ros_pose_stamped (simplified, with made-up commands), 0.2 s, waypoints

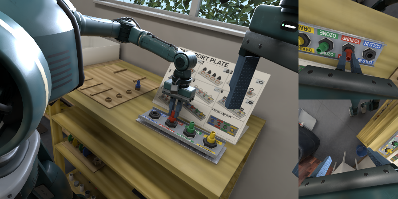R 383 -291 1225, 0 0 -100, 0 100 0, 110. L 485 183 942, 0 0 -100, -67 74 0, 15. Base. Camera 198 -449 1341, 24 85 -46, 97 -20 13
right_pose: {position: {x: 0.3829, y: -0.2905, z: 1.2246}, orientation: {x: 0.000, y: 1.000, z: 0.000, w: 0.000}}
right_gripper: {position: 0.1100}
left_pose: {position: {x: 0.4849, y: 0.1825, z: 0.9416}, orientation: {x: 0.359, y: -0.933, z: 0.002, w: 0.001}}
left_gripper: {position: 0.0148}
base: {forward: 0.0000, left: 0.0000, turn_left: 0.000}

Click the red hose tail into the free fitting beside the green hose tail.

right_pose: {position: {x: 0.3831, y: -0.2907, z: 1.2244}, orientation: {x: 0.000, y: 1.000, z: 0.000, w: 0.000}}
left_pose: {position: {x: 0.4841, y: 0.1831, z: 0.9356}, orientation: {x: 0.359, y: -0.934, z: 0.003, w: 0.001}}
left_gripper: {position: 0.0077}
base: {forward: -0.0001, left: 0.0000, turn_left: 0.000}
